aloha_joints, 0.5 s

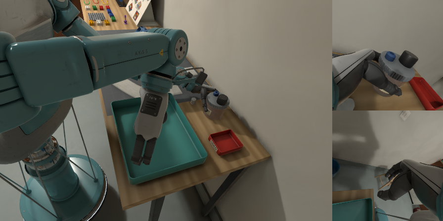R joints 116 7 -109 75 98 -114 156, 512 -124 240, 0 0 -100, -9 -100 0, 49, tips 15 15 124, 21 79 125, 4 79 125. L joints 45 9 18 45 64 -35 1, 723 294 46, 54 -75 -38, -81 -58 0, 85, tips 15 5 125, 21 -94 125, 4 -96 125. Torso joints 303. Base. Camera 553 -361 600, -5 71 -70, 98 19 11
[0.791, 0.158, 0.310, 0.790, 1.115, -0.619, 0.020, 0.89, 0.015, 0.005, 0.125, 0.021, -0.094, 0.125, 0.004, -0.096, 0.125, 2.033, 0.125, -1.901, 1.307, 1.719, -1.996, 2.717, 0.51, 0.015, 0.015, 0.124, 0.021, 0.079, 0.125, 0.004, 0.079, 0.125, 0.303, 0.000, 0.000, 0.000]

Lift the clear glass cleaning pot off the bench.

[0.590, 0.207, 0.081, 1.325, 0.798, -0.672, 0.667, 0.73, 0.017, -0.033, 0.126, 0.021, -0.069, 0.124, 0.004, -0.080, 0.125, 2.035, 0.127, -1.900, 1.310, 1.719, -1.997, 2.718, 0.52, 0.015, 0.015, 0.124, 0.021, 0.079, 0.125, 0.004, 0.079, 0.125, 0.303, 0.000, 0.000, 0.000]
